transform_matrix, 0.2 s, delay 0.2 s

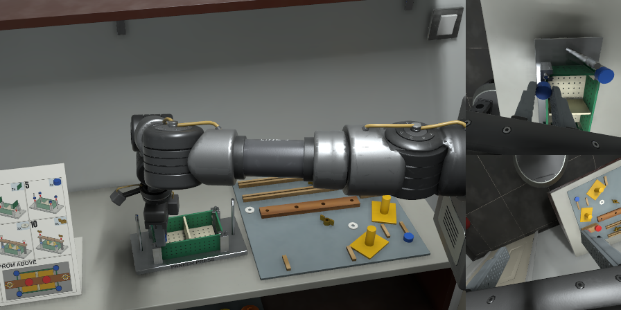R 381 -61 451, 0 0 -100, 0 100 0, 110. L 302 712 98, 0 0 -100, 100 0 0, 23. Base. Camera -712 527 1066, 81 2 -59, 1 -100 -1
right matrix: -1.000 0.000 0.000 0.381 0.000 1.000 0.000 -0.061 0.000 0.000 -1.000 0.451; gripper: 0.110
left matrix: -0.002 1.000 0.003 0.302 1.000 0.002 -0.005 0.712 -0.005 0.003 -1.000 0.098; gripper: 0.023
base: 0.000 0.000 0.000

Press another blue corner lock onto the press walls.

right matrix: -1.000 0.000 -0.001 0.381 0.000 1.000 0.000 -0.062 0.001 0.000 -1.000 0.450
left matrix: 0.000 1.000 0.003 0.302 1.000 0.000 0.002 0.726 0.002 0.003 -1.000 0.099; gripper: 0.000
